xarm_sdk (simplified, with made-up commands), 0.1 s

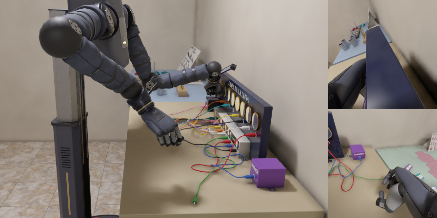R 335 -328 138, 22 27 -94, 77 -64 -1, 10, tips 17 29 106, 17 65 108, 6 43 74, -10 40 66, -21 39 59. L 547 378 104, 29 8 -95, 24 -97 -1, 0, tips 15 -36 105, 19 -57 108, 7 -45 62, -10 -43 56, -22 -42 51. Base. Camera 375 -1306 558, -6 95 -30, 100 8 2
right.set_servo_cartesian([335.1, -328.5, 138.4, -179.6, -20.0, 49.9])
right.set_gripper_position(86)
right.move_thumb(17.1, 29.4, 106.1)
right.move_index(17.5, 65.1, 108.0)
right.move_middle(6.4, 43.2, 74.1)
right.move_ring(-9.6, 40.2, 66.0)
right.move_little(-21.1, 39.5, 59.5)
left.set_servo_cartesian([547.5, 378.4, 104.3, -179.7, -17.6, 14.0])
left.set_gripper_position(0)
left.move_thumb(14.9, -36.5, 105.1)
left.move_index(18.8, -57.2, 108.1)
left.move_middle(6.6, -44.9, 62.3)
left.move_ring(-10.0, -43.2, 56.1)
left.move_little(-21.8, -41.5, 51.2)
base.move(0.0, 0.0, 0.0)

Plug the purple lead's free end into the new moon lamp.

right.set_servo_cartesian([335.2, -328.6, 138.3, -179.6, -20.0, 49.9])
right.set_gripper_position(85)
right.move_thumb(16.4, 29.5, 106.2)
right.move_index(17.3, 65.3, 108.6)
right.move_middle(6.4, 43.3, 74.3)
right.move_ring(-9.7, 40.2, 65.8)
right.move_little(-21.3, 39.5, 59.0)
left.set_servo_cartesian([550.4, 378.6, 105.2, -179.7, -17.5, 14.0])
left.move_thumb(14.9, -37.5, 104.1)
left.move_index(18.8, -55.2, 107.1)
left.move_middle(6.6, -44.9, 62.2)
left.move_ring(-10.2, -42.8, 55.6)
left.move_little(-21.3, -41.1, 51.6)
base.move(0.2, 0.0, 0.0)
